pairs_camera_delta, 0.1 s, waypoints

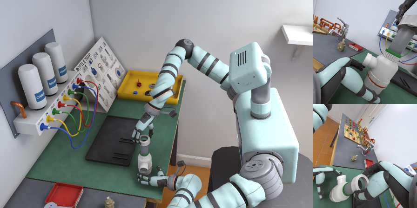R -50 141 1147, 1 80 60, -80 37 -48, 42, tips 13 10 105, 18 65 105, 4 65 105. L -33 291 1223, -44 -25 86, 88 -28 38, 80, tips 13 7 104, 17 -86 105, 4 -85 105. Base. Camera 991, 0 -80 -60

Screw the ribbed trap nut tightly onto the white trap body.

R: position x=+0 y=+6 z=+5 grip=-14 thumb thumb_x=+0 thumb_y=+17 thumb_z=-2 index index_x=-1 index_y=-10 index_z=-1 middle middle_x=+0 middle_y=-8 middle_z=-2 | L: position x=-1 y=+0 z=+1 rotation rx=+0.1 ry=+0.1 rz=-0.1 grip=+1 thumb thumb_x=+0 thumb_y=+1 thumb_z=+0 index index_x=+0 index_y=+0 index_z=-1 middle middle_x=+0 middle_y=-1 middle_z=+0 | base forward=-1 left=+0 turn_left=+0.0
